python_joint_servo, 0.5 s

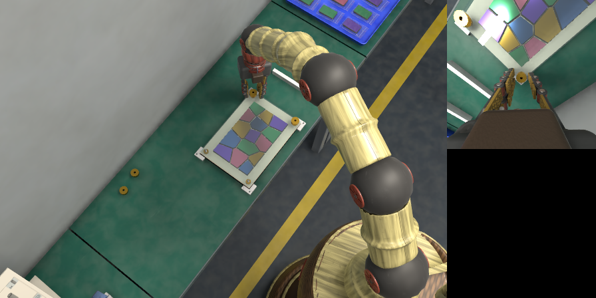R joints 42 39 28 69 1 44 -168, 538 -456 51, 0 1 -100, 82 57 1, 33. Torso joints 252. Base. Camera 261 308 1520, 18 -34 -92, -92 -40 -3
arm.servo_j([0.736, 0.685, 0.494, 1.203, 0.012, 0.760, -2.925])
arm.gripper.move(0.033)
torso.move(0.252)
base.move(0.000, 0.000, 0.000)

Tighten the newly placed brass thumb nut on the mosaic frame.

arm.servo_j([0.736, 0.685, 0.495, 1.203, 0.007, 0.757, -2.395])
arm.gripper.move(0.020)
